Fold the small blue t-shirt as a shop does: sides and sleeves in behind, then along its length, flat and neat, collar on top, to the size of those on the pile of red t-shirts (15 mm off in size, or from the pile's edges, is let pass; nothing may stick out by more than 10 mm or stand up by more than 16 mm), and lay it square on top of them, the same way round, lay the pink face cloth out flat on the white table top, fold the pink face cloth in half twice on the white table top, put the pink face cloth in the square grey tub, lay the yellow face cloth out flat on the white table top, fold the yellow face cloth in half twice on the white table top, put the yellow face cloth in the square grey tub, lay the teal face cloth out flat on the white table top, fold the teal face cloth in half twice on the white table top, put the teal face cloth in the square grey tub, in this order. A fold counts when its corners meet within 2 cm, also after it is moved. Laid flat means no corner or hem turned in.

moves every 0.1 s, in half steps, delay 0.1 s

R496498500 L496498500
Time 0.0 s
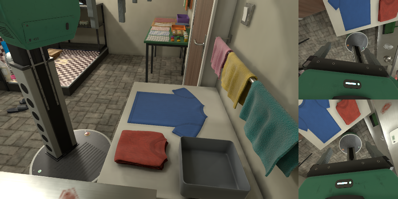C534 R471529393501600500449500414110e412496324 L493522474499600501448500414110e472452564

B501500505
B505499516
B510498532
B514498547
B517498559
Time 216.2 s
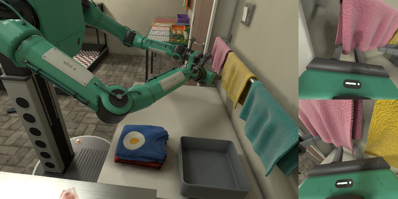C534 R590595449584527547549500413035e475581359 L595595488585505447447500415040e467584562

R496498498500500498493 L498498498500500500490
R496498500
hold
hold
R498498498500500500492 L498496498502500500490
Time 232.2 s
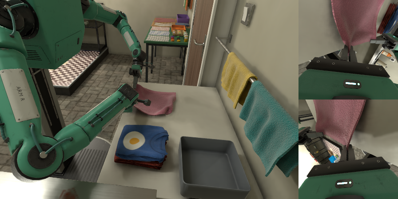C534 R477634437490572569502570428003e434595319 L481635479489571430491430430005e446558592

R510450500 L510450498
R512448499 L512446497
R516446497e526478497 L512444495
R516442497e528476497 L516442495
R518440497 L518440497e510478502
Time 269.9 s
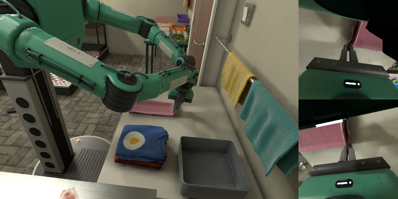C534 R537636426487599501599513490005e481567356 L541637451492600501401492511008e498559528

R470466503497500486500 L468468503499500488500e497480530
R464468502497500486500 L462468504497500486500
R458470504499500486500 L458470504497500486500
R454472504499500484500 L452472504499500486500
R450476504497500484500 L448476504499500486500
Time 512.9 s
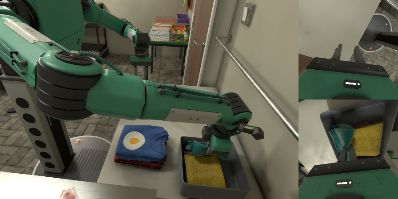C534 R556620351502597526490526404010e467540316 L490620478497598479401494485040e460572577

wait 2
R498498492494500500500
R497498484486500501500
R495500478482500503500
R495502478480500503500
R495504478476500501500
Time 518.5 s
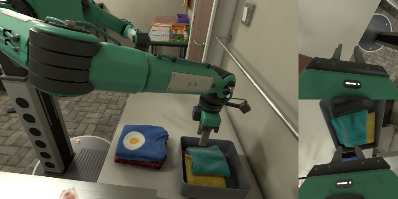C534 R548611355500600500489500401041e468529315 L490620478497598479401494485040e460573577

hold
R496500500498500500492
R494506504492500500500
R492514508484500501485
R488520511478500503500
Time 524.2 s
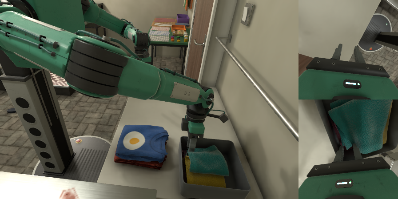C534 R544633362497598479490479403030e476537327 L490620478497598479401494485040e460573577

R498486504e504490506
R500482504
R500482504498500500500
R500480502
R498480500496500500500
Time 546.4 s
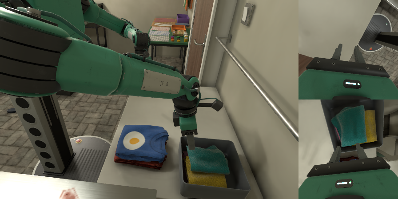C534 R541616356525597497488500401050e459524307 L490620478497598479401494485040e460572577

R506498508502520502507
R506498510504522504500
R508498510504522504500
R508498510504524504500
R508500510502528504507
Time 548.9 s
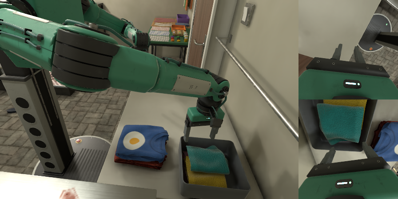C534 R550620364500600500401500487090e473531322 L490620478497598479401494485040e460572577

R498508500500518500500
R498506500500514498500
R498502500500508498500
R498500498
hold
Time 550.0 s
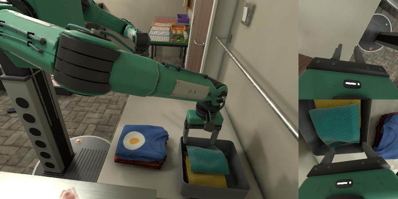C534 R550623364500600500400500501090e474533323 L490620478497598479401494485040e460572577

R498516500
R498514500
R498516500
R498514500
R498512500
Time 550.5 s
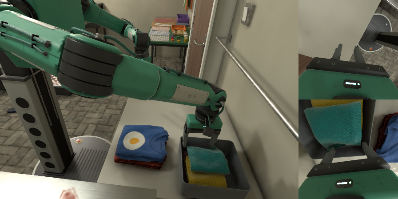C534 R550628364500600500400500501090e474535324 L490620478497598479401494485040e460572577

R498508500
R500504500
hold
R502498502
R504498502
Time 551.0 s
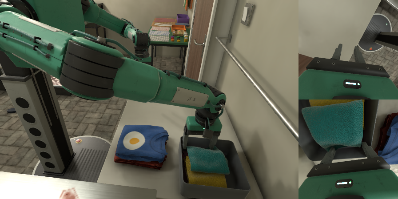C534 R550630364500600500400500501090e475536325 L490620478497598479401494485040e460572577

R504498502
R506498500
R506498500
R506498500
R504496502
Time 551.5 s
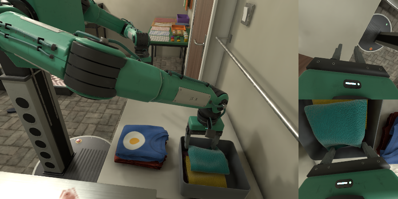C534 R552630364500600500400500501090e476537326 L490620478497598479401494485040e460572577

R504496502
R504498500
R502498500
hold
hold
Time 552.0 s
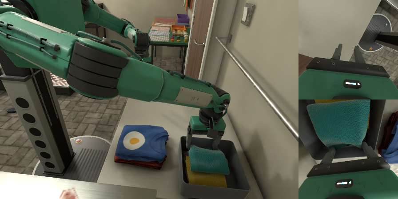C534 R554630364500600500400500501090e476538327 L490620478497598479401494485040e460572577

hold
R494498500
R490498500
R486498499
R484496499
R486496499
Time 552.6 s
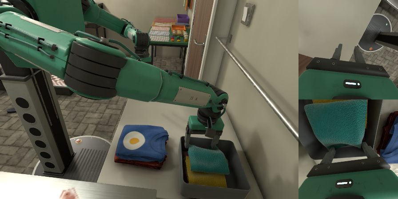C534 R552630364500600500400500501090e476537326 L490620478497598479401494485040e460572577

R490494500
R494494500
R496490500
R496488498
R496484498e504488504
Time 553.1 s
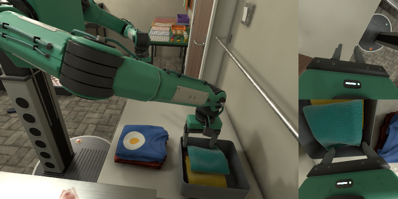C534 R550628364500600500400500501090e475536325 L490620478497598479401494485040e460572577

R498482498e506488506
R498480500
R498480500
R498480500
R498482500
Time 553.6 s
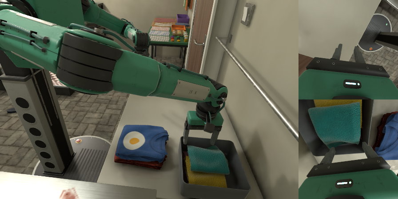C534 R550624364500600500400500501090e474533324 L490620478497598479401494485040e460572577

R498486500
hold
R498496500
hold
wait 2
R496484500
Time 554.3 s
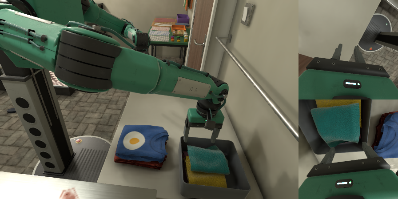C534 R550622364500600500400500501090e474532323 L490620478497598479401494485040e460572577

R494468500
R492454502
R488450507
R486446509
R482446511e494468494
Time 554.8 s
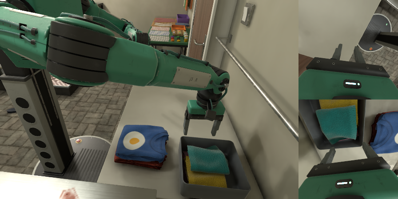C534 R549613365500600500400500501090e472527321 L490620478497598479401494485040e460572577

R477446515
R471446519
R465446524
R459448526
R455452530
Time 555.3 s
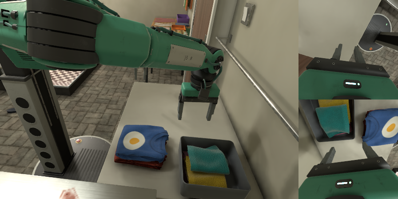C534 R543600369500600500400500501090e469519318 L490620478497598479401494485040e460573577

R451458532
R453464532e492476494
R453470530e494480496
R459476528e496486498
R465484524e498492500
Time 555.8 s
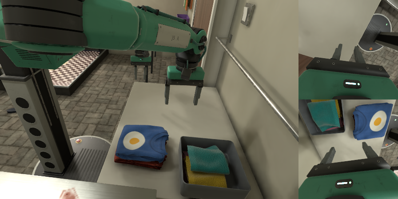C534 R530589378500600500400500501090e466512315 L490620478497598479401494485040e460572577

R481490513e500494502
hold
hold
hold
hold
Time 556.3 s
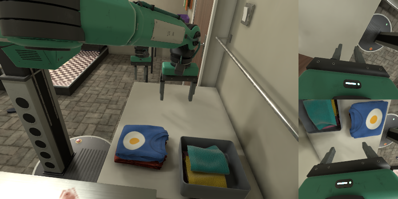C534 R527588380500600500400500501090e465511315 L490620478497598479401494485040e460572577

hold
hold
hold
hold
hold
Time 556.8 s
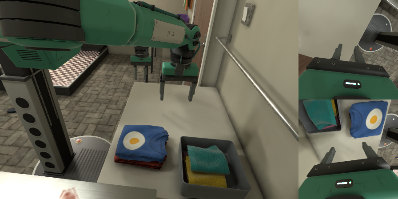C534 R527588380500600500400500501090e465511315 L490620478497598479401494485040e460572577

hold
hold
hold
hold
hold
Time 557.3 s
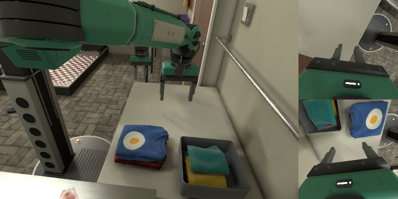C534 R527588380500600500400500501090e465511315 L490620478497598479401494485040e460572577

done
